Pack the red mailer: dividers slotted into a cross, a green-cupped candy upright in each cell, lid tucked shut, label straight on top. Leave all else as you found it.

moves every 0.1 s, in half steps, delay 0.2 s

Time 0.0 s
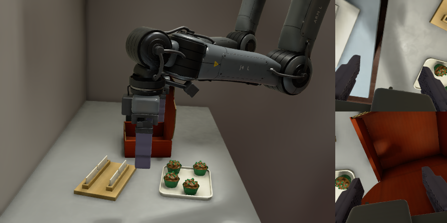C517 R502587515500600500497500600094e571534574 L497576415500600500497500600094e576535457

hold
R495494502
R485486506
R467478514
R449470522
R434468528
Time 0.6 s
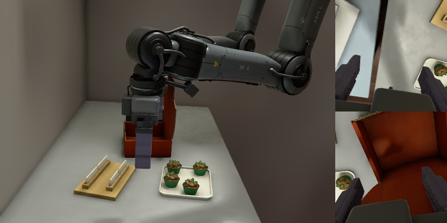C517 R499584517500600500497500600094e569533573 L497576415500600500497500600094e576535457

R432472533
R442480530
R460488519
R479494509
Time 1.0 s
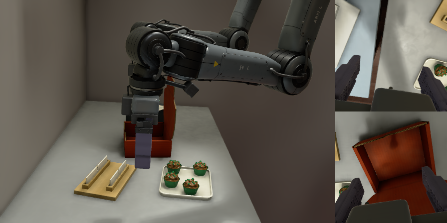C517 R485578523500600500497500600094e561531570 L497576415500600500497500600094e576535457

hold
R499500502
hold
hold
B499504495
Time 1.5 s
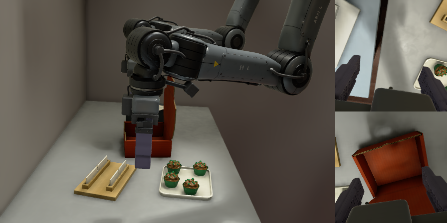C517 R482578525500600500497500600094e560530570 L497576415500600500497500600094e576535457

B498514482
B497527465
B496539450
B496546440
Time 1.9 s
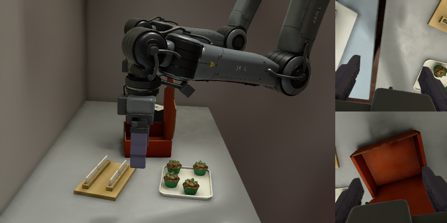C517 R483578526500600500503500600094e563530567 L492576415500600500503500600094e573535452

B496549436
B496548437
B496543444
B497534456
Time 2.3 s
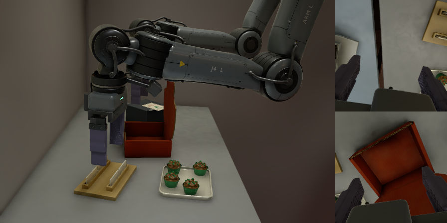C517 R486578526500600500521500598094e573530552 L474576416500600500521500598094e561535437

B498522471
B499508488
hold
hold
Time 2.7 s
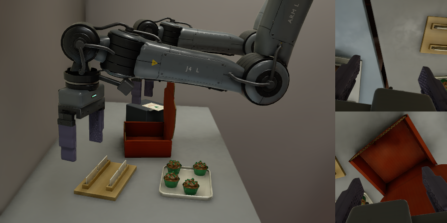C517 R488578526500600500531500595094e576530543 L465575418500600500531500595094e554535431

hold
hold
hold
hold
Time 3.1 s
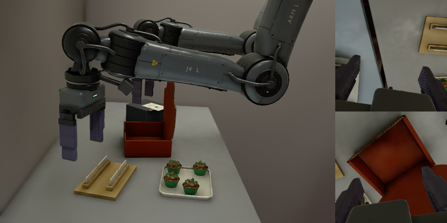C517 R488578527500600500530500595094e576530544 L466576418500600500530500595094e554535431

hold
L496498499
L490494500495498503500
L480488501490496509500
L471484501488494512500
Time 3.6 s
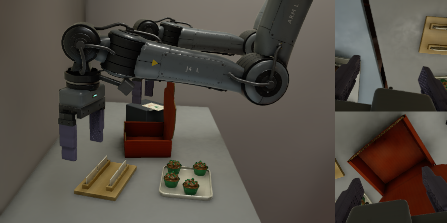C517 R488578527500600500531500595094e576530544 L465575418500600500530501595094e554535431

L463480502486492514500
L458476507483490517500
L453474515482490523500
L454476523483490528500
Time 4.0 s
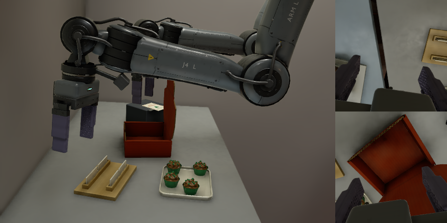C517 R488578527500600500531500595094e576530544 L458571419491599489524513596094e552534423

L458480532485492530500
L463486543489496531500
L465496555493504531500
L465510575495518530500e478476448
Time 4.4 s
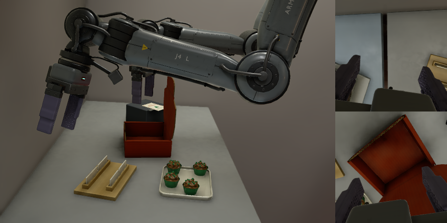C517 R488578527500600500531500595094e576530544 L448566425471592475513530595094e549530410

L466526598496540526500e466468450
L468542620497566518500e452466462
L478554634495586505500e442466482
L495560629493596493500e436468498
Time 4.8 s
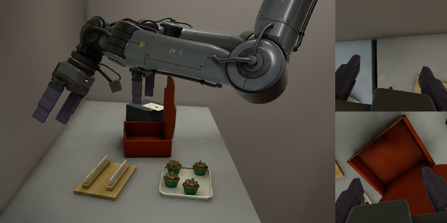C517 R488578526500600500531500595094e576530544 L441570443448583480526538589094e541524400

L515562608492596485500e435466503
L534558578493592479500e440464506
L548552551494584473500e444462507
L555544521493572470500e448464508
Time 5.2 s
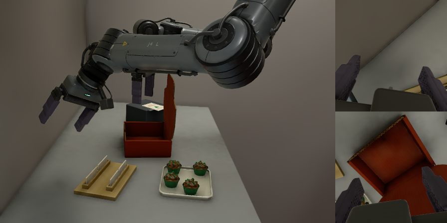C517 R488578527500600500531500595094e576530544 L441583468451586512578538549094e527516400

L559534500495560469500e453464504
L557522483495548469500e459466503
L551512474497540471500e467470505
L543506473498530475500e473474506
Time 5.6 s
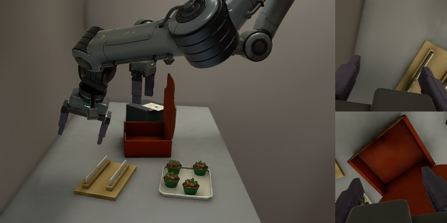C517 R488578527500600500531500595094e576530544 L454593471481595526598519503094e517508401

L532500475497522479500e479480505
L521498481498514486500e485488504
L512498490499508492500
hold
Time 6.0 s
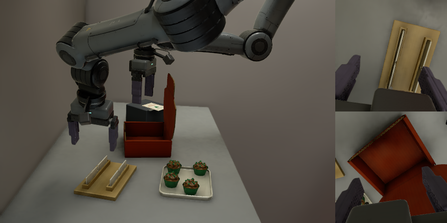C517 R488578527500600500531500595094e576530544 L462594465502597526598502482094e513504401

hold
hold
hold
hold
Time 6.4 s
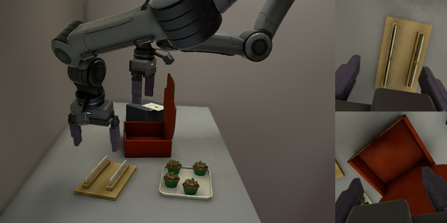C517 R488578527500600500531500595094e576530544 L463594465505597525598500480094e512504402

R494498499502494502500
R481496495503482509500
R465490488506466515500
R450486482511448520500
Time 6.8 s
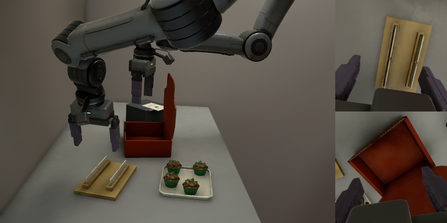C517 R486577526497600501524500597094e576530545 L463594465505597525598500480094e512504402

R437482474516430525500
R431480464520414528500
R432480456524400528500
R439484451530388527500e462476536
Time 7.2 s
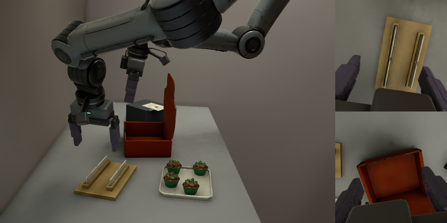C517 R473573520477597506474488596094e569527550 L463594465505597525598500480094e512504402

R450492447535380524500
R466504450539374521500
R484518461542370515500
R503532480543370507500
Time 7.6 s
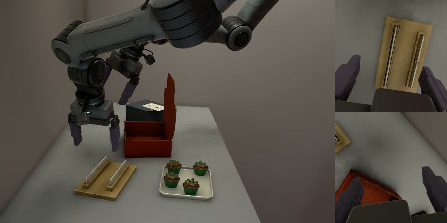C517 R462572509456590500415459534094e559520559 L463594465505597525598500480094e512504402

R522544504545374499500
R536550530544380493500
R544552556539388486500e464448547
R550548577535400481500e464446545
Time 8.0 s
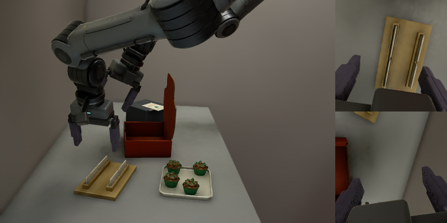C517 R466581509461592490430464438094e550511569 L463594465505597525598500480094e512504402

R552538594532412477500e473450540
R553530600524424476500e478456535
R547518597520440475500e483460530
R540508588516454476500e485466520
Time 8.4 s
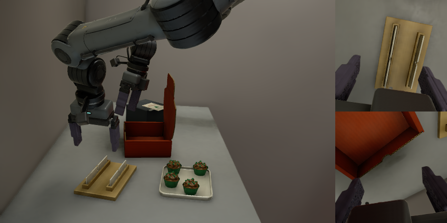C517 R477590528483598493485490402094e544500578 L463594465505597525598500480094e512504402

R531502570511464482500e489472516
R522500548506476487500e492480511
R514500529504488490500
hold
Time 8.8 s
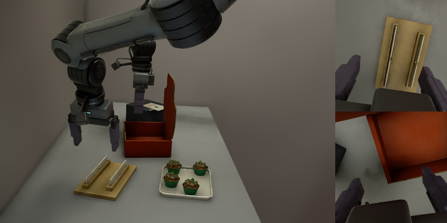C517 R484591544498600499513499401094e542494583 L463594465505597525598500480094e512504402

hold
hold
R500500500
R500502500500500500460 L500502500500500500460
R500512500500500500460 L500512500500500500460
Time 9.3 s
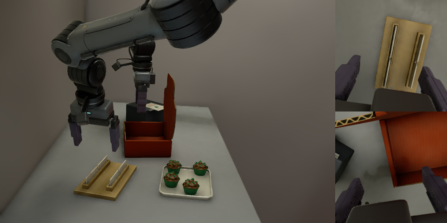C517 R485591546500600500515500401094e541493583 L463594465505597525598500480094e512504402

R500522500500500500460 L502524500500500500460
R502528500 L502528500
R502526500 L500526500500500500460
R500516500500498502460 L500516500500500500460
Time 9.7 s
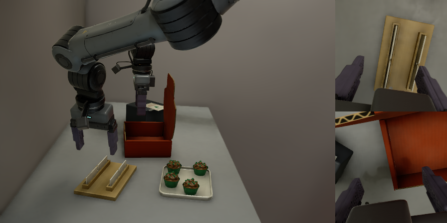C517 R485595546500600500515500401084e541495581 L463598465505597525598500480068e512505403

R498504500502500502462 L500504500500500500472
R500500500 L500500500
R500500500500500500500
hold
